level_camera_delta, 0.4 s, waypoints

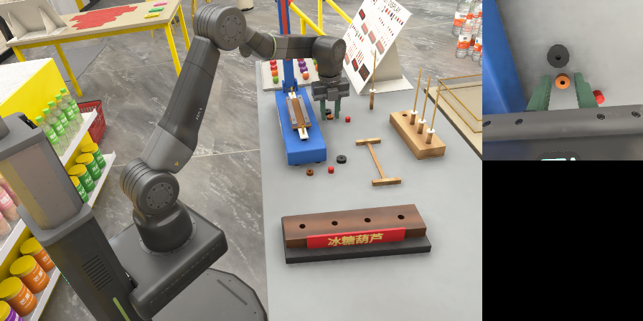R 201 650 1050, 0 100 0, 100 0 2, 33. Base. Camera 664, -9 60 79, 99 15 0

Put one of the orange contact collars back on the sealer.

R500499500500500500467
